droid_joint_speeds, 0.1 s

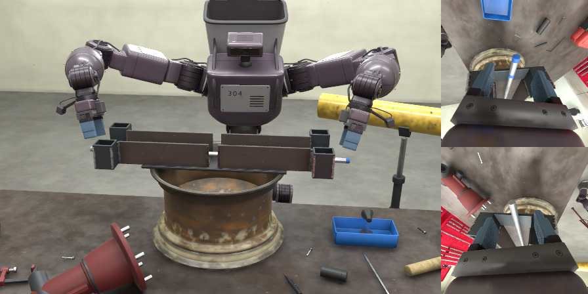R joints 121 92 -101 81 -62 70 -77, 718 -478 1116, 27 21 -94, -96 9 -26, 68. L joints 119 72 -94 76 -63 69 -71, 795 294 1116, 23 -27 -93, 96 -8 27, 70. Torso joints 163. Camera 2212 -42 1658, -93 -3 -36, -3 100 0

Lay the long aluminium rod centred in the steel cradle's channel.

[0.23, 0.35, 0.16, 0.32, -0.10, 0.35, 0.15, 0.28, 0.21, 0.36, 0.09, 0.39, -0.01, 0.23, 0.16, 0.24, 0.000]
